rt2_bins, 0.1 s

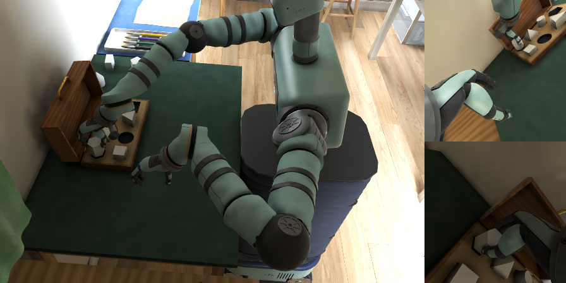R 651 108 877, 0 -1 -100, 100 -2 0, 34, tips 13 15 104, 18 61 105, 3 62 105. L 435 281 962, 0 0 -100, -100 1 0, 55, tips 12 -6 105, 18 -73 106, 3 -73 105. Base. Camera 299 790 1728, -1 -65 -76, -100 -5 5

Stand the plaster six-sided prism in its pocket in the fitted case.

0 128 128 127 127 128 128 194 128 128 128 128 128 128 128 128 128 128 128 128 128 128 128 80 128 128 128 128 128 128 128 128 128 128 128 128
